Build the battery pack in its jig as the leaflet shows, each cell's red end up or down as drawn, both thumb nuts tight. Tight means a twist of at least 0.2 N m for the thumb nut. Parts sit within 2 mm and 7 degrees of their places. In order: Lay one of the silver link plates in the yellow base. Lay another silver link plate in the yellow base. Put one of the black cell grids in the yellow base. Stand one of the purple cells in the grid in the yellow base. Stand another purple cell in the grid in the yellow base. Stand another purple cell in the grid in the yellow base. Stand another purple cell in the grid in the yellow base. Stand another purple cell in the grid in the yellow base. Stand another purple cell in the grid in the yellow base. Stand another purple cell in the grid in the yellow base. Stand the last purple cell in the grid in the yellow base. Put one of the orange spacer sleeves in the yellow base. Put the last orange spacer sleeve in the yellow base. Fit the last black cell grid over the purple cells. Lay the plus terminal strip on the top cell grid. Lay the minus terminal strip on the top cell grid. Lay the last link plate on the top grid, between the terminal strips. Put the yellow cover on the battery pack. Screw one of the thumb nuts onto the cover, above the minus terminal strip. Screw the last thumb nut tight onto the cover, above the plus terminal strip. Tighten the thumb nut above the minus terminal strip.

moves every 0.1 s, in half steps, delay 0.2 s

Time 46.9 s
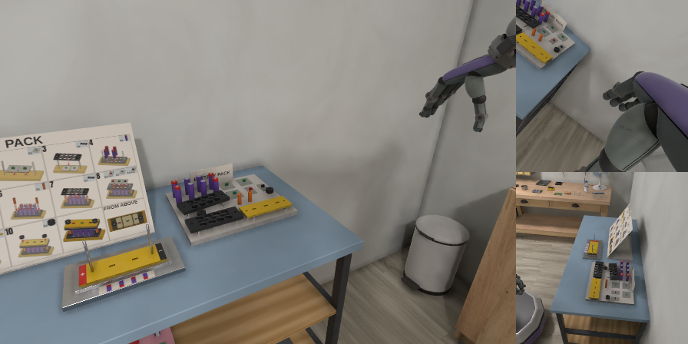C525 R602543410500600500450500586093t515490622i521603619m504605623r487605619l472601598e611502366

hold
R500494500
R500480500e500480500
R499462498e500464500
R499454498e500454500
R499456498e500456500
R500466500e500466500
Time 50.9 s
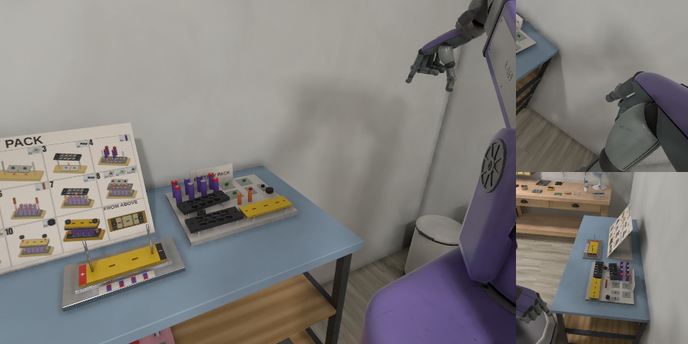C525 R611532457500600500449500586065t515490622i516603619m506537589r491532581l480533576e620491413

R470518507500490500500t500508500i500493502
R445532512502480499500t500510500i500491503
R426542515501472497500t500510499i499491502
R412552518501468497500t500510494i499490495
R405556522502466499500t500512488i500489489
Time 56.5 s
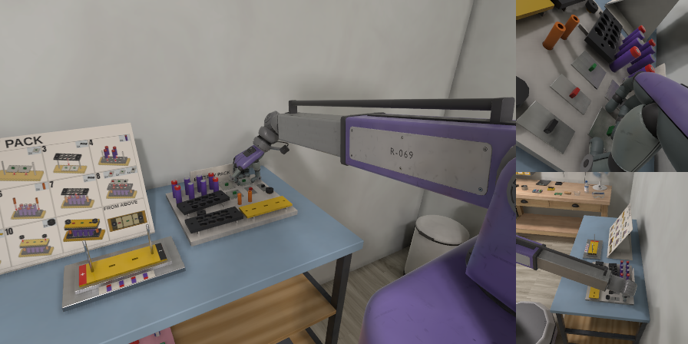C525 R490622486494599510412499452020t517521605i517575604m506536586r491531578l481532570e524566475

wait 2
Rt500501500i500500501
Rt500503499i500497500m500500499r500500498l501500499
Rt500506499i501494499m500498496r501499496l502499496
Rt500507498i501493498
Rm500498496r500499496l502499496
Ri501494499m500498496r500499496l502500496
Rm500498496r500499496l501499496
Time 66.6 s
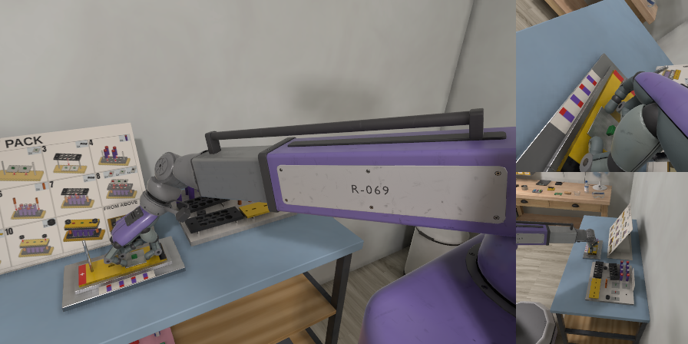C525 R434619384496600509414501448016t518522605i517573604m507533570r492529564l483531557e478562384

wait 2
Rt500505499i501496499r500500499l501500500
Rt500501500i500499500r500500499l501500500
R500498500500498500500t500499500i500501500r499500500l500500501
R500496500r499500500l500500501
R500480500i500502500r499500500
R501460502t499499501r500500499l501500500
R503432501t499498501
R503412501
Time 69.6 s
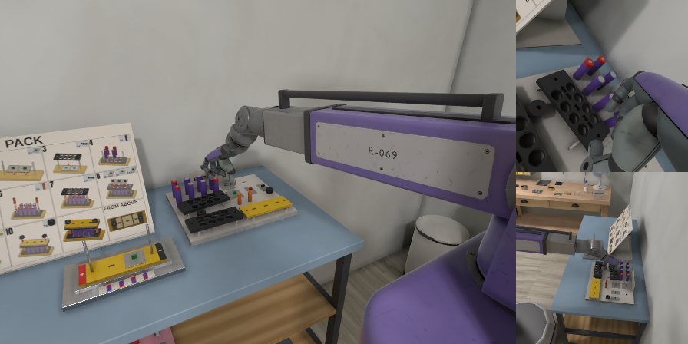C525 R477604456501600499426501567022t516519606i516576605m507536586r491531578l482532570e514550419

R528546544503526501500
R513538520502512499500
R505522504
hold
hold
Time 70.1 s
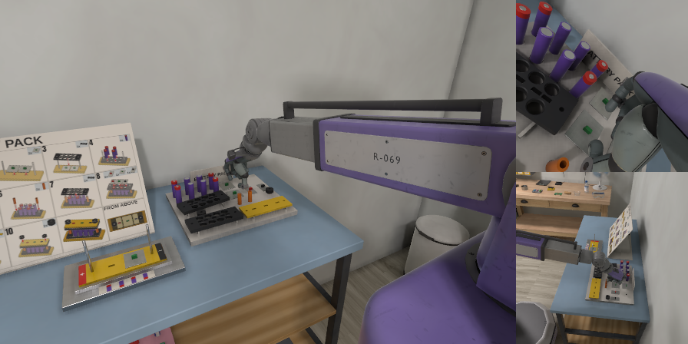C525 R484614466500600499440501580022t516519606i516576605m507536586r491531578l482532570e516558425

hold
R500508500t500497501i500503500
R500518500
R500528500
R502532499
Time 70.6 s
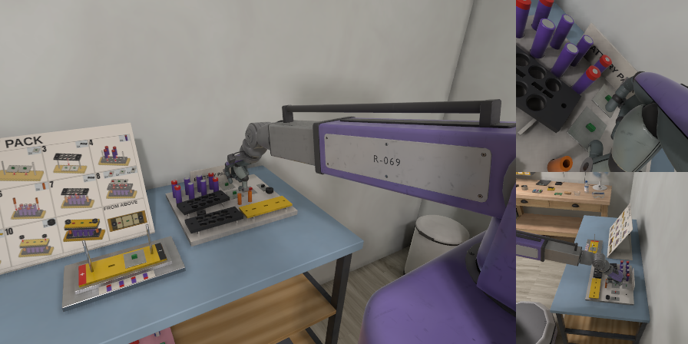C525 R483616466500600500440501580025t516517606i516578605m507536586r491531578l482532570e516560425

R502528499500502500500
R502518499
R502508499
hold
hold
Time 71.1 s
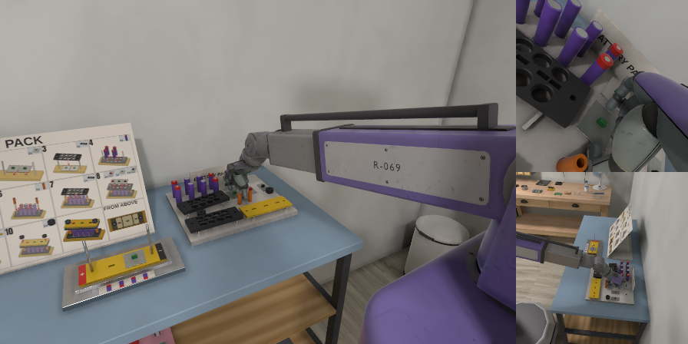C525 R483621466500600500441501581026t516517606i516579605m507536586r491531578l482532570e515565426

Rt500503499i500496500
Rt501504498i501495500
Rt500502500i500499500
Rt500503500i500497499m500499499r500500498
Rt500505499i501494498m500498496r500499496l501499497
Rt500507499i501493498
Rm500498496r500499496l502499496
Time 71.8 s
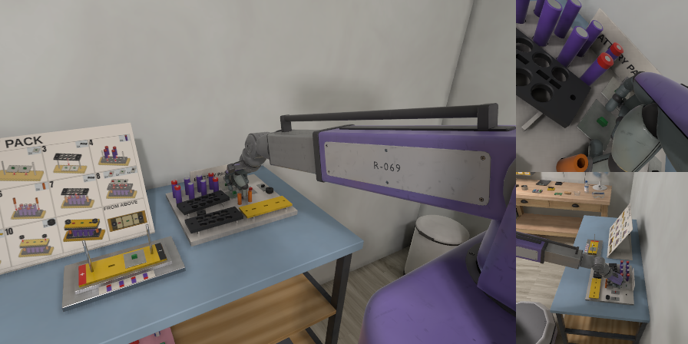C525 R483621466500600500441500581021t516520606i517576605m507535585r491531577l482532569e515565425

Ri501492499m500498496r500499496l502500496
Rm500499496r500499496l502500496
Rm500499496r500499496l501499496
Ri501493498m500499496r500499496l500499496
Rt501507498m500499496r500499496l500499496
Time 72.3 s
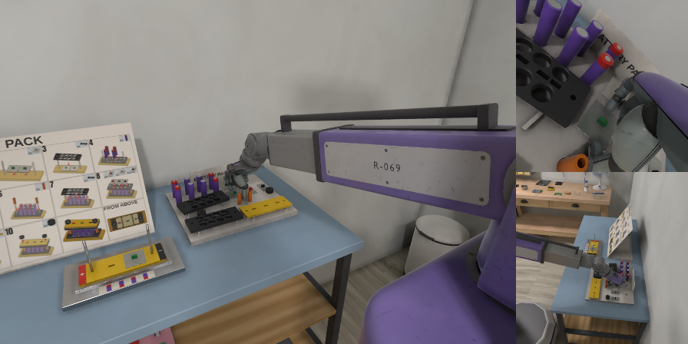C525 R483621466500600500441500581020t516520606i517576605m507533579r492530572l484531563e515565425

R504502498m500499496r500499496
R502498499m500499496r500499496l501500498
R502494499m500500496r500500496l501501498
R502482499
R502466499
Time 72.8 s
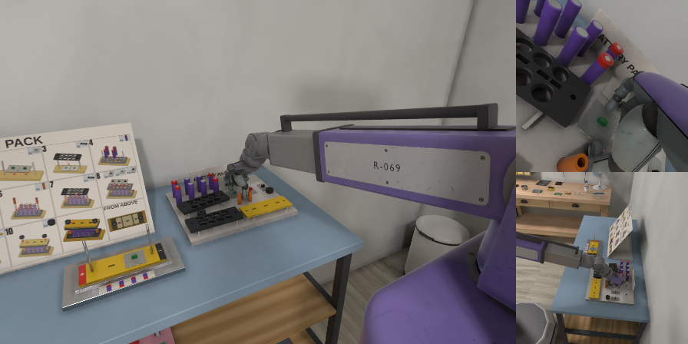C525 R483621466500600500441501581019t517520606i516576605m507532573r492528568l483530558e515565425

R502448499i501492498m500501498r500500497
R501434497
R490432482
R473438458
R456454435
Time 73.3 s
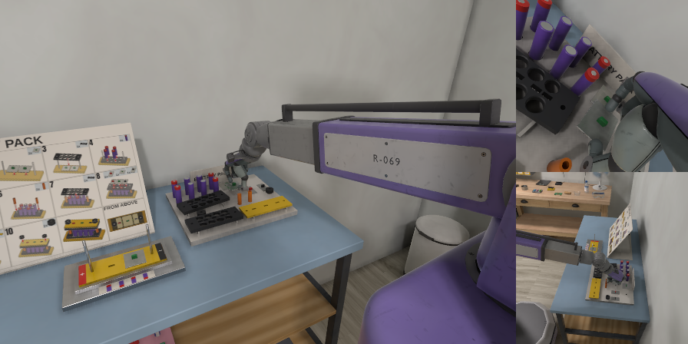C525 R483610466501600500441501581020t517520606i516576605m507533570r492529565l484531556e515554424

R446470418
R438478411500502500500
R436484407
R436488407
R437488405498500501500
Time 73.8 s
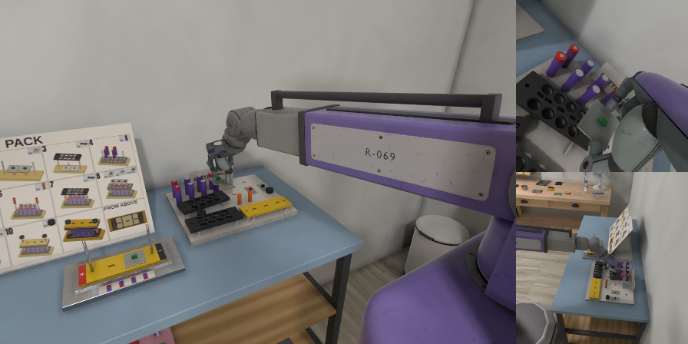C525 R470601447501600500442500581020t517520606i516576605m507533570r492528565l484531556e504547406

R438488406498502501500
R436486407
R437486409
R435486406
R438488406499502503500
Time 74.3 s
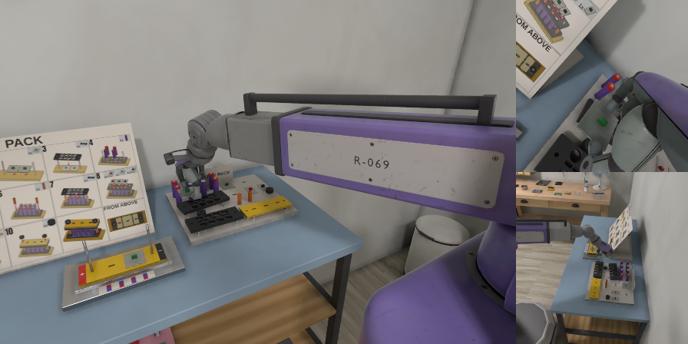C525 R453598423501600500443501582020t517520606i516576605m507533570r492528565l484531556e490545385

R436488407
R437488409
R437488409
R439494408500502500500
R442504413
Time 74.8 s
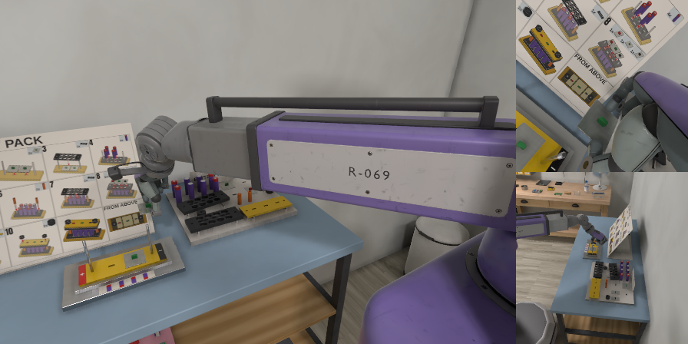C525 R435595399500600500444500583020t517520606i516576605m507533570r492528565l484531556e475543365

R453518430
R468536454
R485556476
R495574491498500501500
R502576499
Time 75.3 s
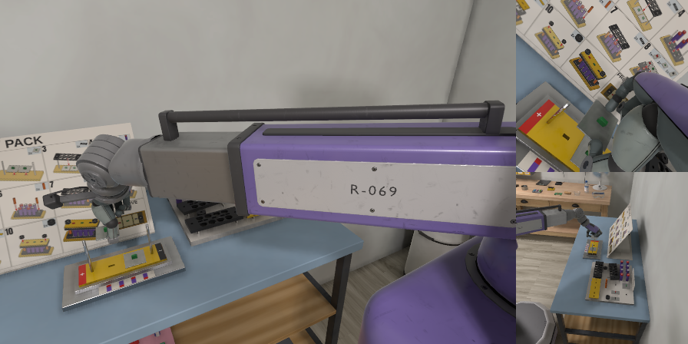C525 R423601381500600500445500583020t517520606i516576605m507533570r492528565l484531556e465549352

R503560501
R503534501
R503512501
hold
hold
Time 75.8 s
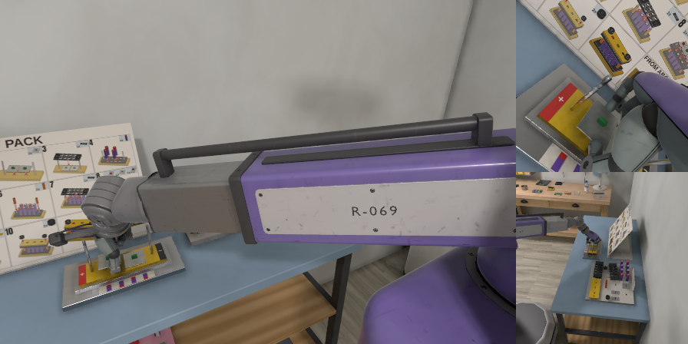C525 R423616381500600500445500583020t517520606i516576605m507533570r492528565l484531556e465560352

R503500501500496500500t499507498l500500501
R503500501502492499500
R503500501502492499500
hold
hold
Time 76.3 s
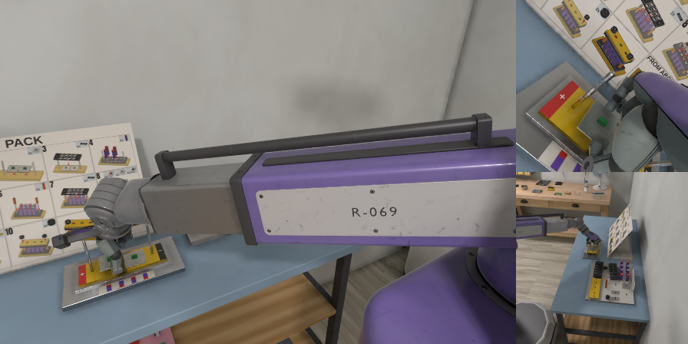C525 R423616381501600500441500581020t516520606i516576605m507533570r492528565l483531556e465560353

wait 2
R504500498
R504502498
R503502501
R501502502
R501504502
hold
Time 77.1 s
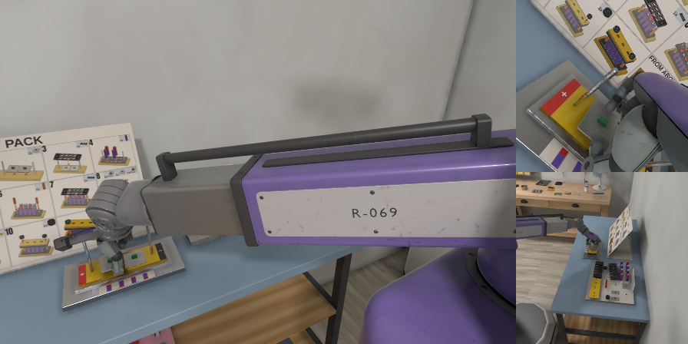C525 R423617381501600501441500581020t516520606i516576605m507533570r492528565l483531556e466561353

hold
R503498501
hold
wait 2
R502500499499502498500
R502504499t501506499
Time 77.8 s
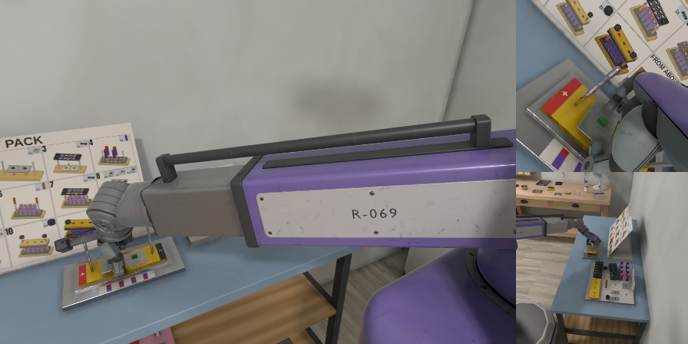C525 R423617381501600501441500581020t516520606i516576605m507533570r492528565l483531556e466561353

R502506499500502500500
R503506501502502499500
R502504499502502499500
hold
hold
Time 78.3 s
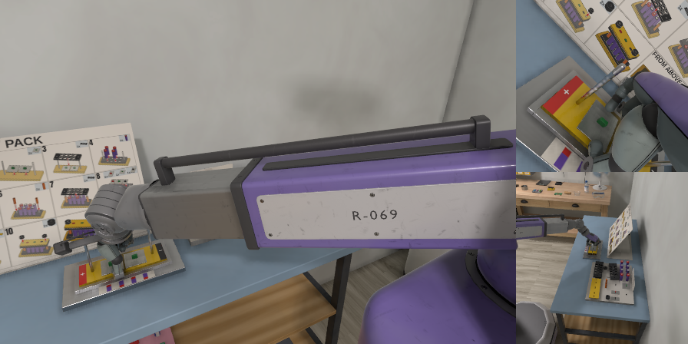C525 R423619381502600501443500582020t516520606i516576605m507533570r492528565l483531556e465562352

R503498501
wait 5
R502498499t501504499i501496499
R502498499500498500500t500501500i500499500r500500499l500500501
Rt500499500i500501500r500499500l501500500
R502496499r500500499l501500500
R502482499t500498501i500502500r500500499l501500500
R503468501t500497501i500503500m500500504r500501502l500500502
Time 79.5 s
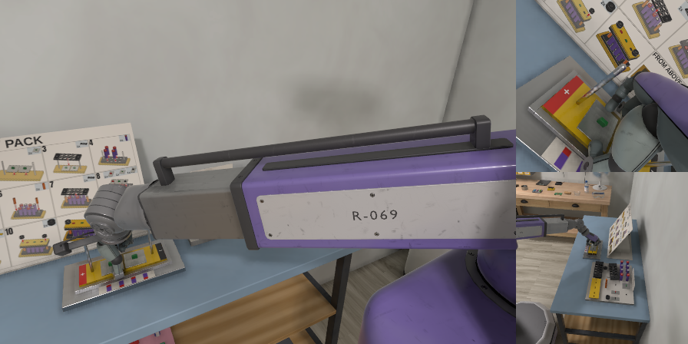C525 R423619381502600501442500581021t516519606i516577605m507533570r492528565l483531556e465562352

R503458501m500501510r499501506l499500509
R501458502t500499500m500501511l499500507
R500470500m500502511r499502509l499501509
Rm500503507l500501506
Rm500502505r500502504l500501506
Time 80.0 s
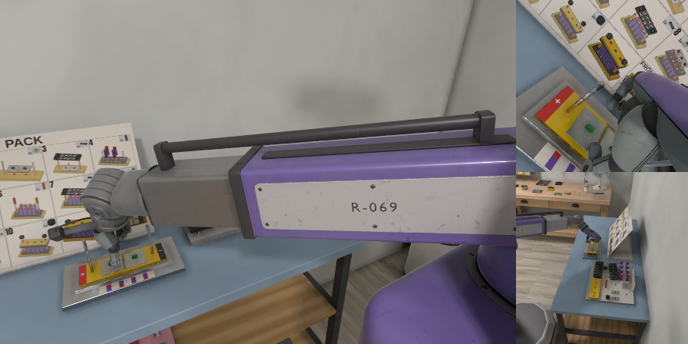C525 R423610381502600501442500581025t516517607i516579605m507534583r491530574l482531565e465555352

Rr500501502
hold
Rt500498503i500503505m499502505r500500501
Rt501491509i501511512m498514521
Rt501482513i504519513m498535533
Rt500477512i505519509m500556532l500501501
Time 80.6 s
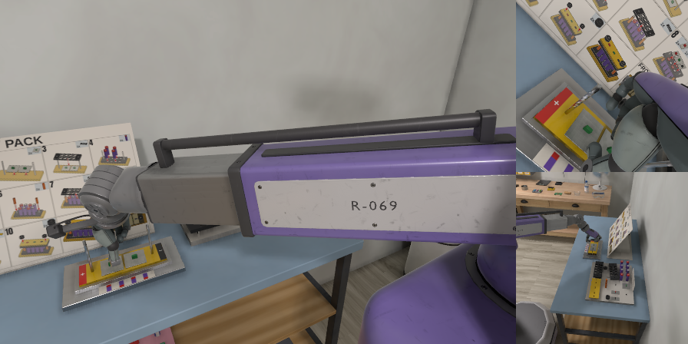C525 R423610381502600501442500581028t516516608i516581608m506537589r491531578l482532569e465555352

R503498501t499482506i505510503m501550517
Ri504503501m502537504l500501501
Rt499496500i503503500m501518499
hold
R503496501t499503500i501501500m500498500
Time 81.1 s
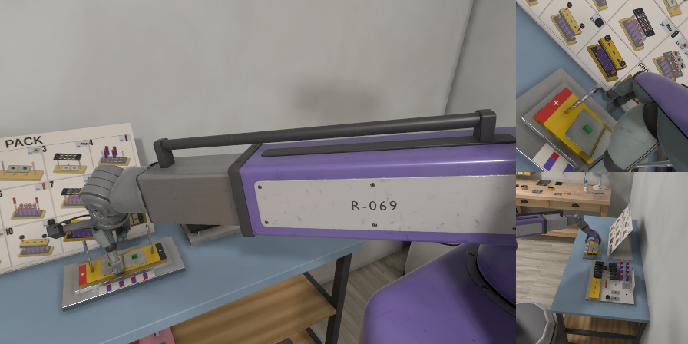C525 R423610381502600501442500581093t516491622i523601620m506602623r491531578l482533570e465555352

R505480502t499507500i500496501m500493500
R511466508t500510500i500493502m500489500
R529460525498502501500t500511500i500491503m500489500
R550464546t500511500m500490500
R571476564499504503500t500505500i500493502m500496500
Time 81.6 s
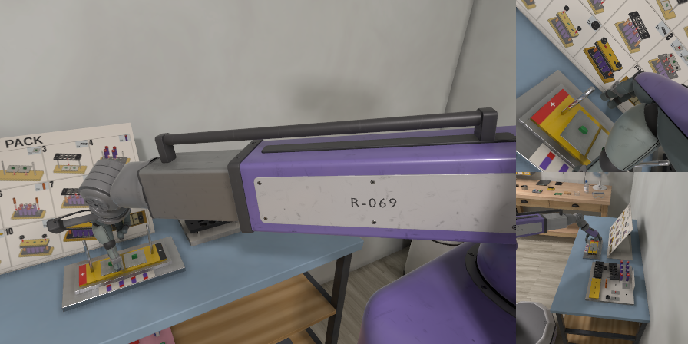C525 R424606382502600501442500581084t515498622i524598621m506595623r491531578l482533570e467551354

R581488574501506502500t500503500i500496501m500497500
R586496579500508500500t500502500i500495501
R586500579500506500500
R589502579500506500500t499500500i500499500m500499500
R589502579500506500500t500504500i499498500m500496499r500499498l501499499
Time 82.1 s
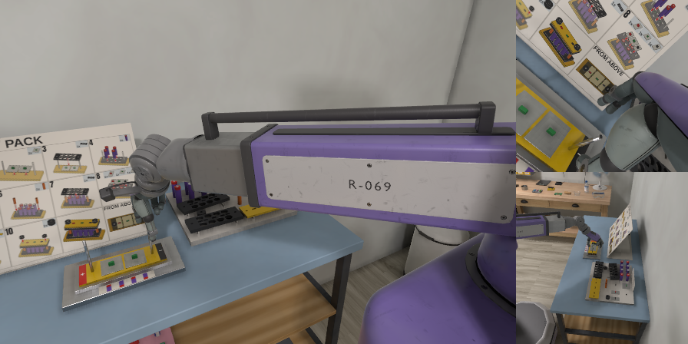C525 R443602399501600500446501584067t515507622i524589623m506588623r491531578l482533570e485548368

R586502579502506499500t500501500i500499500m500499500r500500499l500500501
R586506579502506499500t500502500i499500500m500499500
R580516572500506500500t500499500i501500500m500502500
R572526566501506502500
R549532544i500499500
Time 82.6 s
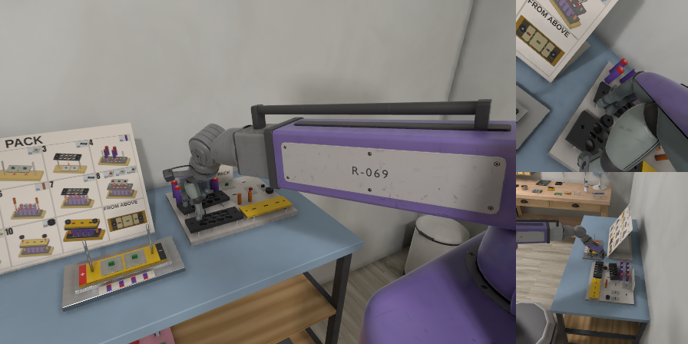C525 R467604422500600499450501587063t515509622i523588623m506586623r491531578l481532570e503550383

R529532523502502499500
R511522508
hold
hold
hold
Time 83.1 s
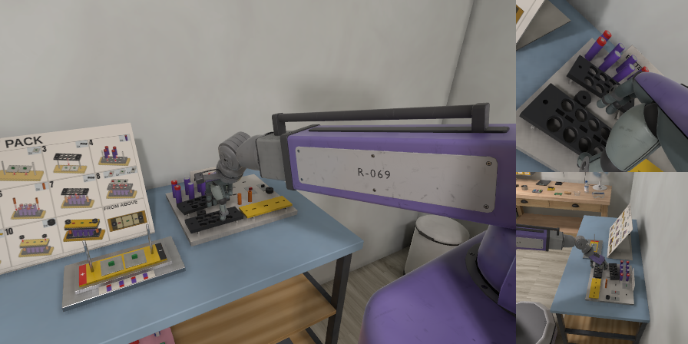C525 R474611428500600500452500588064t515508622i523587623m506587623r491531578l481532570e508555388

R502504499
R501512497
R501518497
R502520499501502502500
R501516502
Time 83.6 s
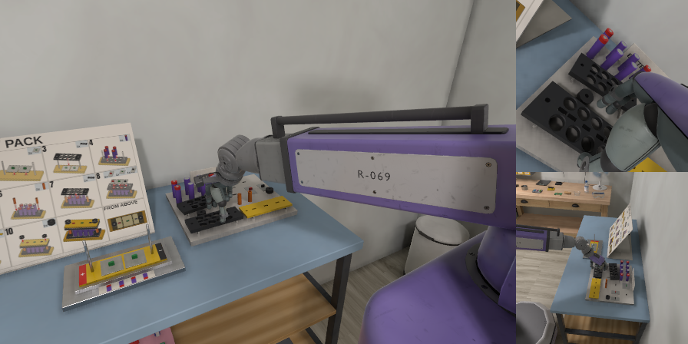C525 R474613428500600500452500588064t515508622i523587623m506587623r491531578l481532570e508557388

R501512502
R502506499
hold
hold
hold
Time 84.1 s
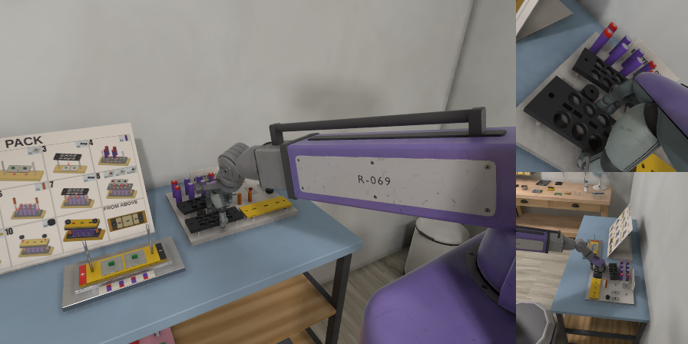C525 R473616428500600500453499588064t515508622i523587623m506587623r491531578l481532570e508560388

Rt500504500i500497500m500496500
Rt500505500i500496500m500495500
Ri500496500m500495500
Rt500503500i500496500m500495500
Ri500496500m500495500
Rt500499500i500496500m500499500
Rt500501500i500501500m500499500l501500500
Rt500508499i500499500m500497499r500499498l501500499
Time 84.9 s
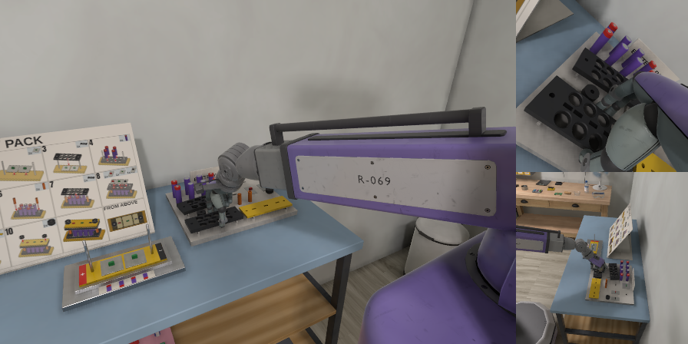C525 R473616428500600500453499588054t515512622i523581623m506581623r491531578l481532570e508559388

Rt501514498i500496500m500494499r500499496l502499496
Rt501514498i500494500m500493499
R503488501t501514498i500492500m500491499r500499496l502499496
R503470501r500499496l502499496
R498450496r500499496
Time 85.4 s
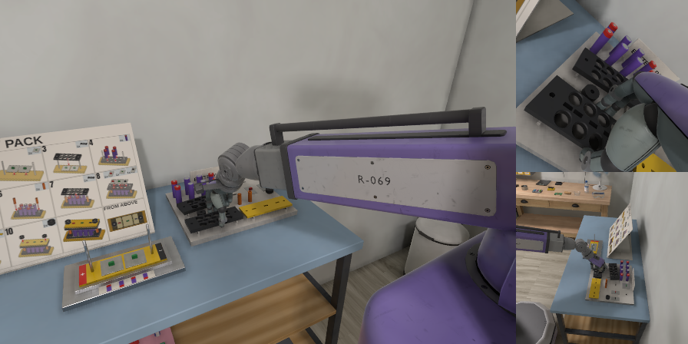C525 R473616428500600500453499588052t516514622i524581623m506581623r492531575l483531567e508559388

R493436492r500499496l501499496
R478428476t501515497r500499496l501499496
R456432456
R438442440r500499496l500500498
R428452430
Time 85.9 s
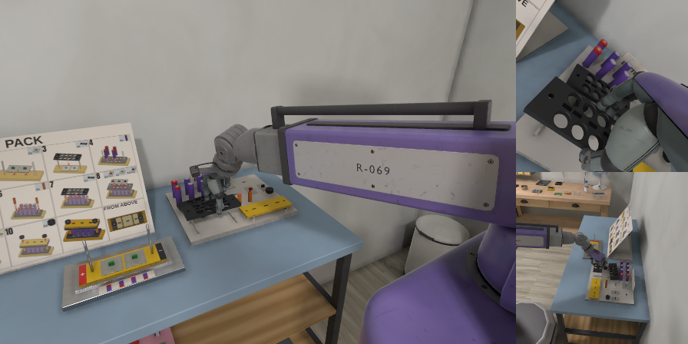C525 R470602424499600501453499588051t516514622i524580623m506580623r492529570l484530560e504547383

R423460426498498501500t500514498i499493499r500500496l500501499
R423464426
R424468427
R423468426r500500497l500501499
R423472426
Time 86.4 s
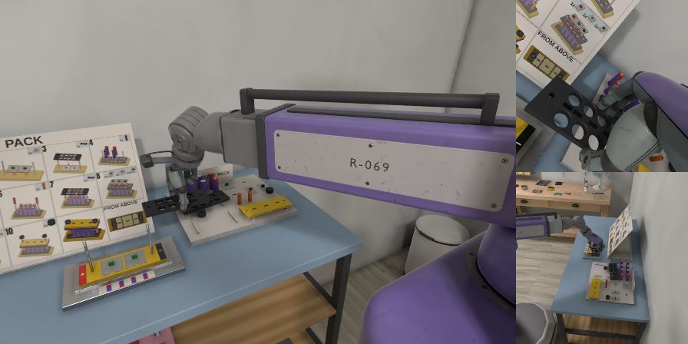C525 R451591406500600500452499588051t515514622i524580623m506580623r492529566l483530558e487538369

R423478426
R432494434
R451516452
R472532470
R489538488
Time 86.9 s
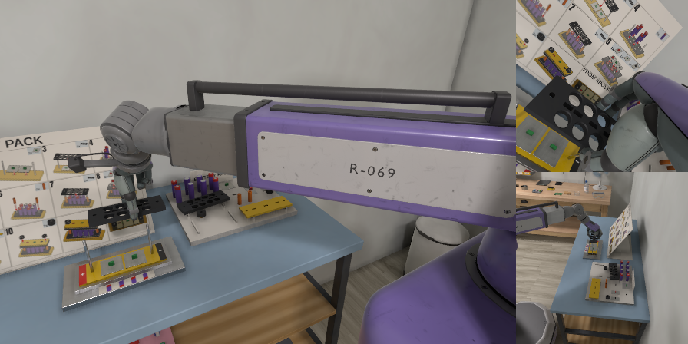C525 R431587388500600500452500588052t515514622i524580623m506580623r492528565l483531556e471536356

R499528498
hold
R503500501500500500500
hold
hold
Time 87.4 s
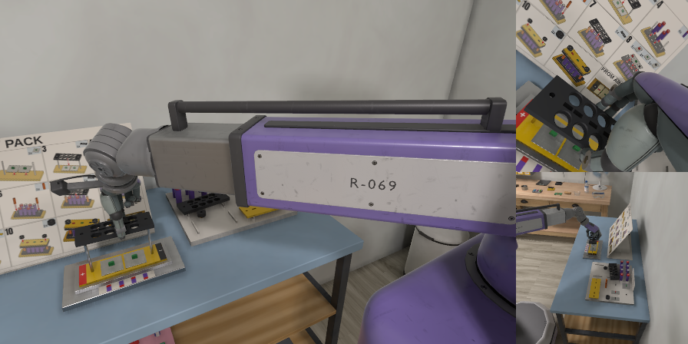C525 R429594385500600500452500588052t515514622i524580623m506580623r492528565l483531556e469541354

R502500499
R503502496501500497500
R504504498503500496500
R504504500
R503504501
R502504499
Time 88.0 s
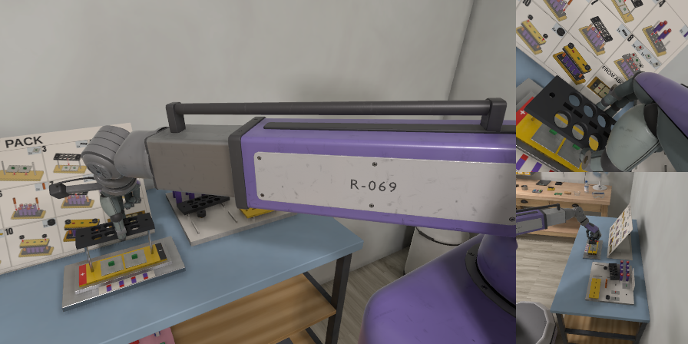C525 R429595385502600501452500588052t515514622i524580623m506580623r492528565l483531556e469542354

hold
hold
hold
R503512501
R503526501
R503536501
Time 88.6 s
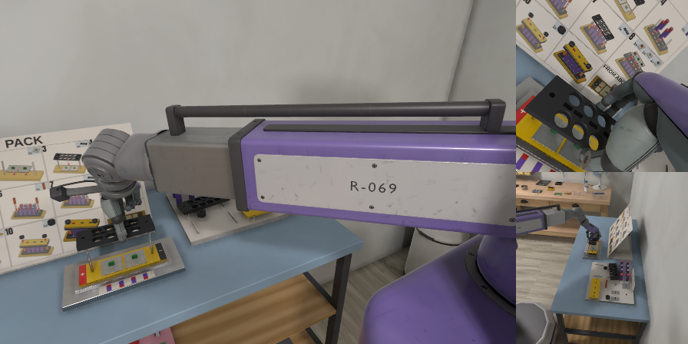C525 R429596385501600501452500588052t515514622i524580623m506580623r492528565l483531556e469544354

R502538499
R502542499
R502542499
R503536501
R503530501
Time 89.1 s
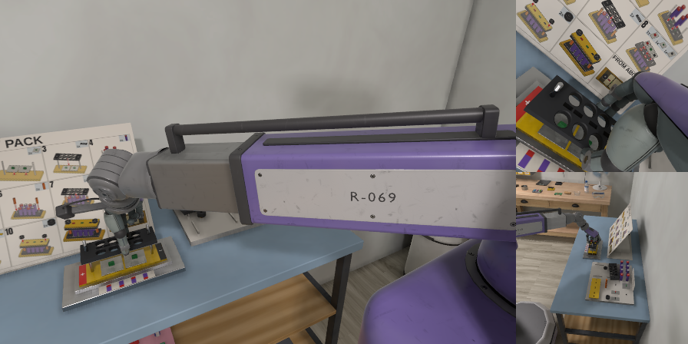C525 R429606385502600501452500588052t515514622i524580623m506580623r492528565l483531556e468553354

R503518501498500501500
hold
hold
hold
R502500499
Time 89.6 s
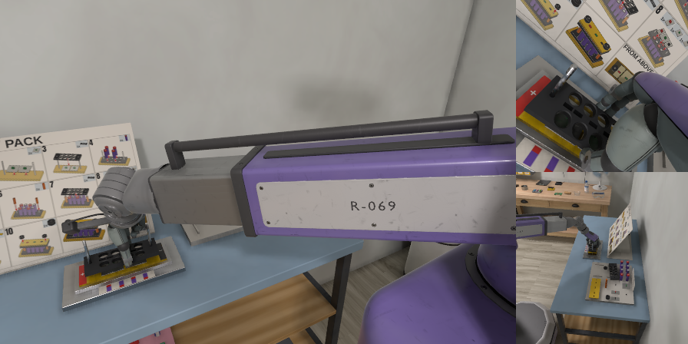C525 R429612385501600500452500588052t515514622i524580623m506580623r492528565l483531556e468556354

R502504499
R502506499
R503508501t502514498i499493500m500491498r500500498
R503508501
R503508501
R502506499
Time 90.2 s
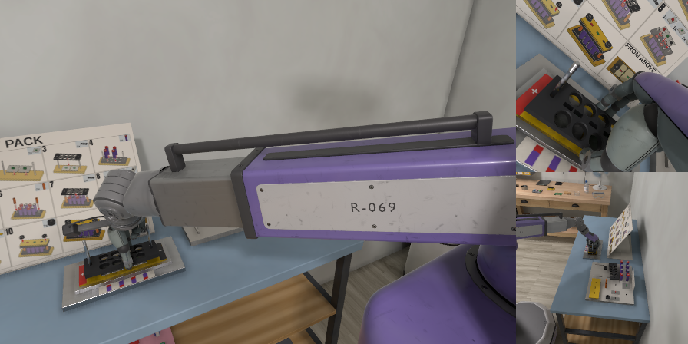C525 R429614385501600500452500588052t516514622i523580623m506580623r492528564l483531556e468558354

hold
hold
Rt500511499i500495500m500494499
R503500501500498500500t500504500i500498500m500498500r500500499
Rt500499500i500501500m500501500r500500501
R502498499r499500500
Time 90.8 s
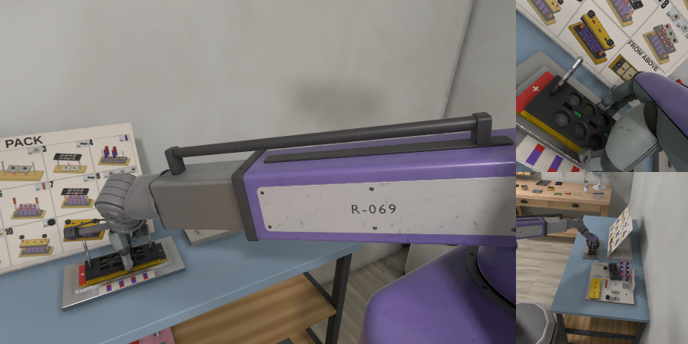C525 R429615385501600501452500588052t516513622i524580623m506580623r492528564l483531556e468559354

R502482499t500499500i500501500m500501500r500500499
R503464501i500501500m500501500r500500499
R503450501t500497500i500503500m500503500
R503450501t500496500i500504500m500505500r500500501l500500501
R500468500t500497500m500504500r500500505l500500506
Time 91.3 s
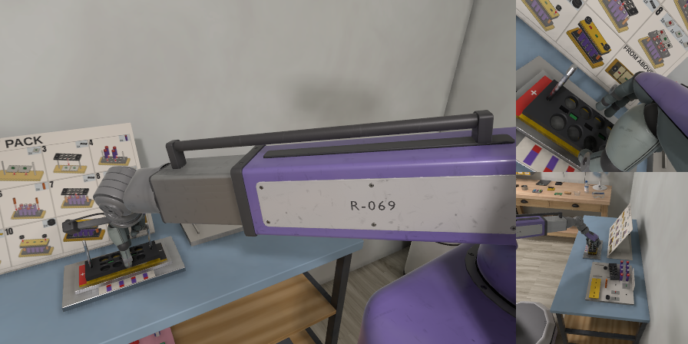C525 R429608385501600500451500587058t516510622i523583623m506583623r492528564l483531556e469554354

Rt499499500r499501509l500500510
Rr499501506l500500506
R503498501r499501504l500501507
R503494501t500503500i500498500m500498500r500502506l500502507
R504480503t500507500i500495500m500495500r500502505
